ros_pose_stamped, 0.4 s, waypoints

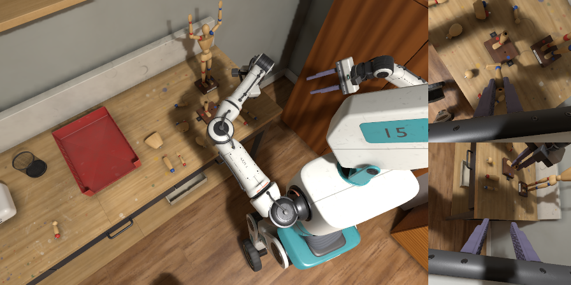R 476 -158 225, 50 50 -71, 79 8 61, 50. L 574 146 142, 22 22 -95, 97 -13 20, 19. Base. Camera -29 505 1040, 43 -19 -88, -36 -93 2
right_pose: {position: {x: 0.4756, y: -0.1575, z: 0.2249}, orientation: {x: 0.565, y: 0.732, z: 0.379, w: 0.050}}
right_gripper: {position: 0.0498}
left_pose: {position: {x: 0.5742, y: 0.1463, z: 0.1419}, orientation: {x: -0.736, y: -0.658, z: -0.158, w: 0.008}}
left_gripper: {position: 0.0189}
base: {forward: 0.0000, left: 0.0000, turn_left: 0.000}

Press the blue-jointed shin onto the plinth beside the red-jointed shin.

right_pose: {position: {x: 0.4757, y: -0.1571, z: 0.2249}, orientation: {x: 0.566, y: 0.729, z: 0.381, w: 0.048}}
left_pose: {position: {x: 0.6054, y: 0.1918, z: 0.1517}, orientation: {x: -0.649, y: -0.749, z: 0.002, w: -0.136}}
left_gripper: {position: 0.0000}
base: {forward: 0.0005, left: -0.0001, turn_left: 0.000}
